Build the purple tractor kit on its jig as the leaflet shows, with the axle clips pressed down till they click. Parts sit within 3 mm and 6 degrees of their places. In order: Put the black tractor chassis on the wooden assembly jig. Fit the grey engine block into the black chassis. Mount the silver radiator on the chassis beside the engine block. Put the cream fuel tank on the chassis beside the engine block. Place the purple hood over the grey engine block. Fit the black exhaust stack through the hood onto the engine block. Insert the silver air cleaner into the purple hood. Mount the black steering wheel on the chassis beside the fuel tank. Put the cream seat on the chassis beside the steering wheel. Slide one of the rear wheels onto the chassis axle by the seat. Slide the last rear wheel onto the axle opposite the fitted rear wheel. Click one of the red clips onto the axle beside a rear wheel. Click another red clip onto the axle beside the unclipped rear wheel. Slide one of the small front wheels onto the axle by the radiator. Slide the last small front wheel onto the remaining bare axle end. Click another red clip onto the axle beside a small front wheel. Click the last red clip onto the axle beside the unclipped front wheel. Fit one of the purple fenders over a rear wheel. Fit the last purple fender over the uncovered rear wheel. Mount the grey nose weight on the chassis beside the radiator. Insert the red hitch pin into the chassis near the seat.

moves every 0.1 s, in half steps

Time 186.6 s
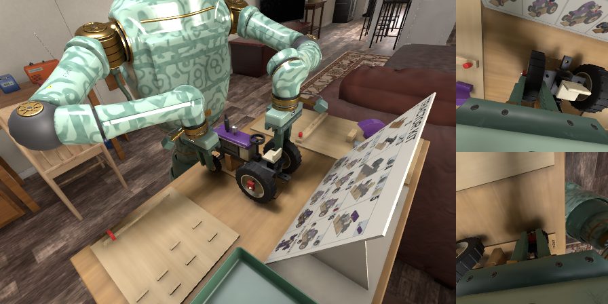C539 R472616379506599508424499565017e405551342 L528603377500600500434500425028e557557443

R500512500
R500510500
R500516500
R500518500
R500516500
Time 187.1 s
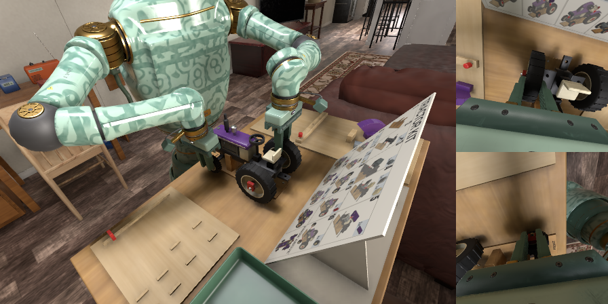C539 R472617379507599508424500565017e404552342 L528602377500600499434500425028e557557443

hold
hold
R500504500
R500496500
R500496500
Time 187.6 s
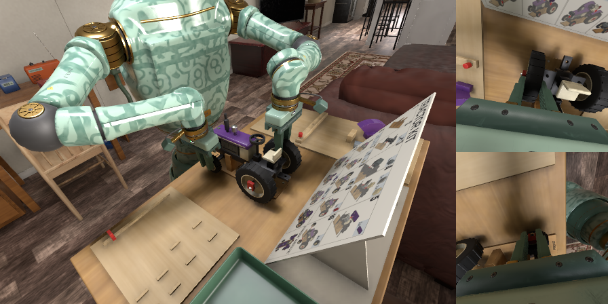C539 R472617379506599508424499565017e405551342 L528603377500600500434500425028e557557443

R500496500
hold
hold
hold
hold
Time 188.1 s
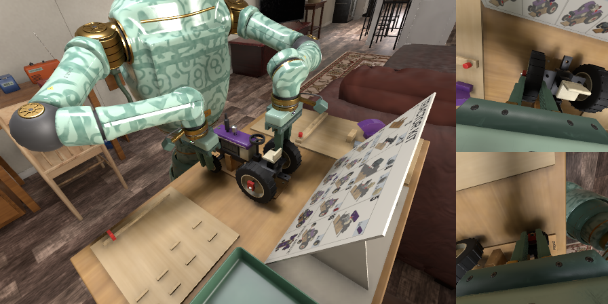C539 R472617379506599508424500565017e405551342 L528603377500600500434500425028e557557443

hold
hold
hold
R500500500
hold
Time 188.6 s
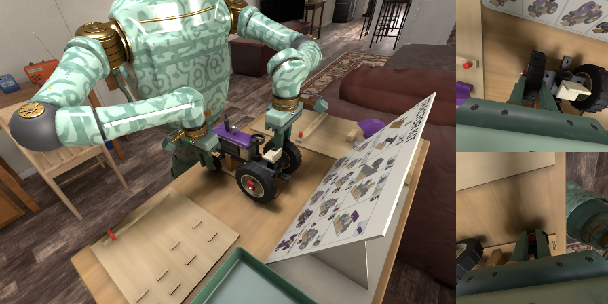C539 R472617379507599508424500565017e405551342 L528603377500600500434500425028e557557443

hold
hold
R500498500500500500512
hold
hold
R499500501
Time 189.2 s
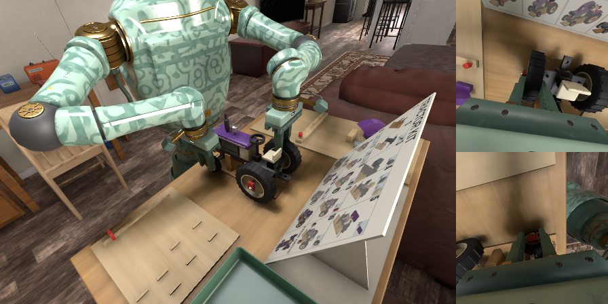C539 R472617379507599508424500565029e405551342 L528603377500600500434500425028e557557443

R496496498
R490480490
R480472472
R461482443
R445494420
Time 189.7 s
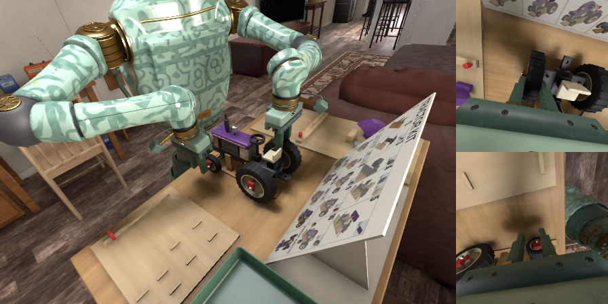C539 R466613370507599508424500565029e397548342 L528603377500600500434500425028e557557443

R437500411
R432500413500502500500
R428500417
R424500424500500500504
R418500429
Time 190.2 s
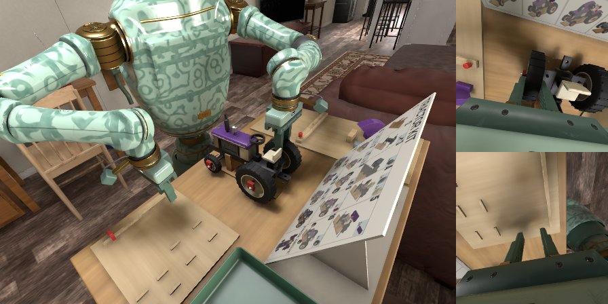C539 R446613347507599509425500566033e374543349 L528603377500600500434500425028e557557443

R413500433
R409500437499502501500
R409500443499502501505
R410500447
R417500455
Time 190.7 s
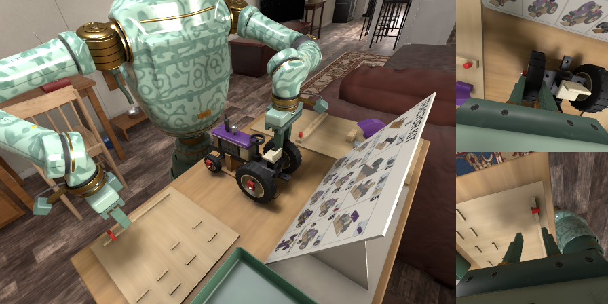C539 R421613331507599508425499566038e357538359 L528603377500600500434500425028e557557443

R433500466
R454500477
R478498488
R496498498499500501503
hold
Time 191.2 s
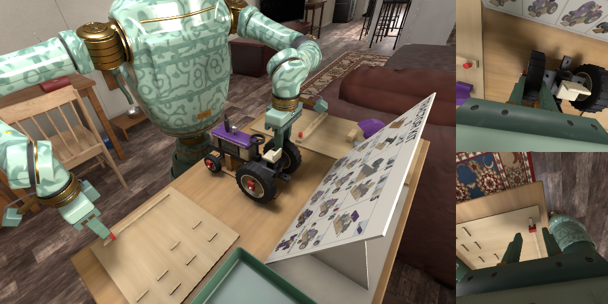C539 R413613327506600508425499566041e353537363 L528603377500600500434500425028e557557443

R500500503500500500500
hold
hold
R500514500
R500532500501502499495
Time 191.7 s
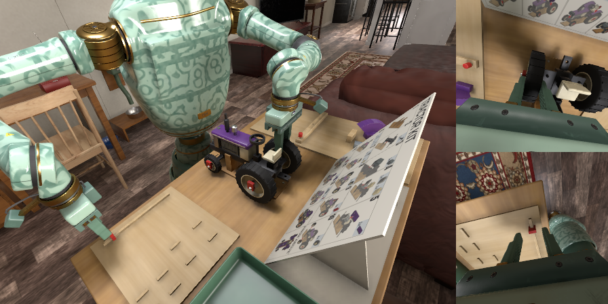C539 R413616327506599508425499566040e353537363 L528603377500600500434500425028e557557443

R501540501
R501538501499500499490
R500528500
R500516500
R500506500
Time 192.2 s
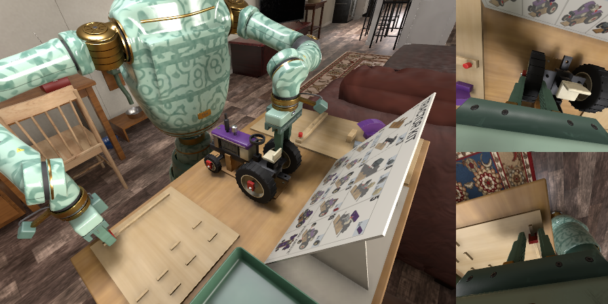C539 R413624327507599508425500567026e355539361 L528603377500600500434500425028e557557443

hold
hold
R500500500500500500474
hold
hold
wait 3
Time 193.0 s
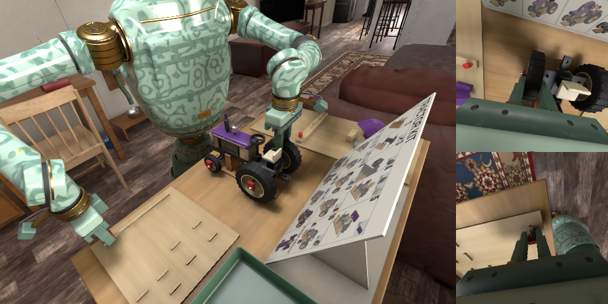C539 R413624327507599508425500567017e355539361 L528603377500600500434500425028e557557443

R500474503500498500500
R505450509500492500500
R522446529500470500500
R539452548500448500500
R550458560501438501500
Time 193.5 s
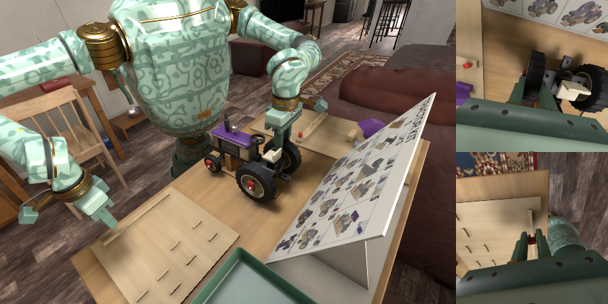C539 R418613332505599509413500549017e354537362 L528603377500600500434500425028e557557443

R552460561501434501500
R550462563500432500500e525496477
R550464563500434500500
R552462561500434500500
R552464561500434500500
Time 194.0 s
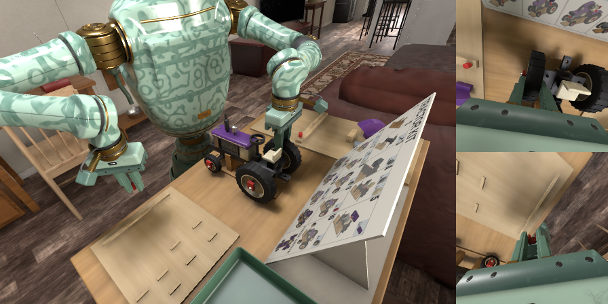C539 R432603349499600510401500488017e362537355 L528603377500600500434500425028e557557443

R552464561500434500500
R552464561501432501500
R554466561501432501500
R557468562500434500500e583482463
R559472560501434499500e587478468
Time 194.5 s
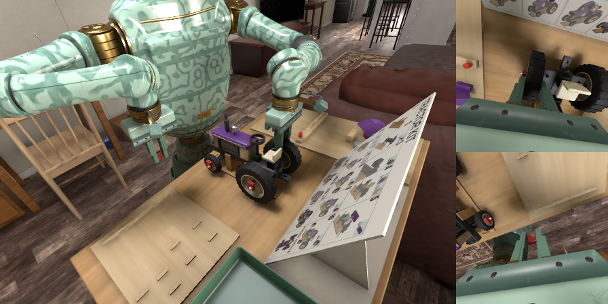C539 R447593366493599507428499431017e381534345 L528603377500600500434500425028e557557443

R559474560501434499500
R561476560500434500500
R564476560500434500500
R569480562503434500500
R570482561501434499500
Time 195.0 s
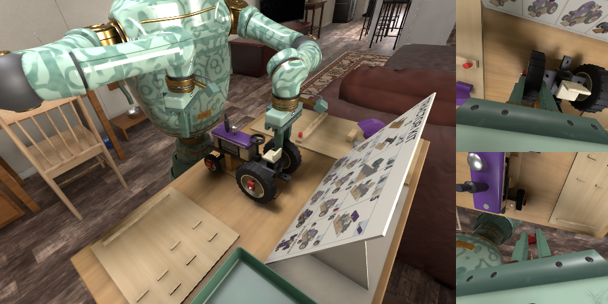C539 R465587382490599502484500401017e411528340 L528603377500600500434500425028e557557443

R573486561501434499500
R576488561500434500500
R578490564500434500500
R578496564501436499500
R576512558501436499500
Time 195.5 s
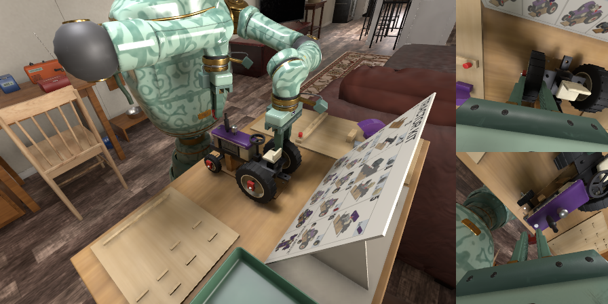C539 R485584399490599495545500411017e442522349 L528603377500600500434500425028e557557443

R570532552501440499500
R556556543501454499500
R539576530503470497500
R521584513503484497500
R508586503
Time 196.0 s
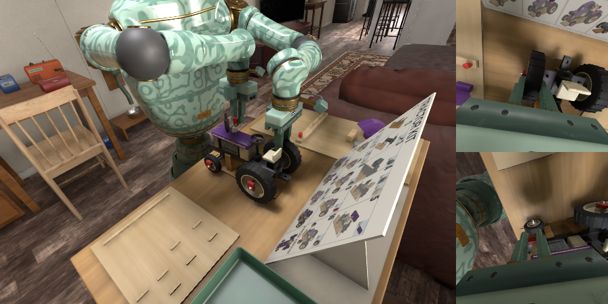C539 R498600409492599493576501435017e458529358 L528603377500600500434500425028e557557443

R503572500
R501552499
R499528499
hold
hold
